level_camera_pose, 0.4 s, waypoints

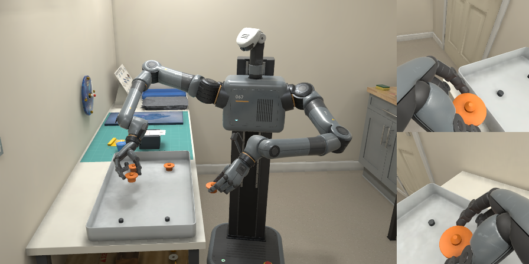R -270 646 1284, 36 75 -56, -89 9 -45, 32, tips 17 10 124, 26 74 125, 6 44 70, -13 41 63. L 61 640 1174, -66 72 22, 21 -11 97, 32, tips 16 -11 123, 26 -74 125, 6 -44 70, -13 -41 62. Base. Camera 764, 0 34 94, 100 0 0
R432662571536575444411509455032t500500500i500500500m500500500r500500500 L515660544434572522521489597032t500500500i500500500m500500500r500500500 B500500500

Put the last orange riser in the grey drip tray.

R433661571536574444411510456018t500504500i499497500 L515660544434572523522489597017t501497499i500503499 B569498468
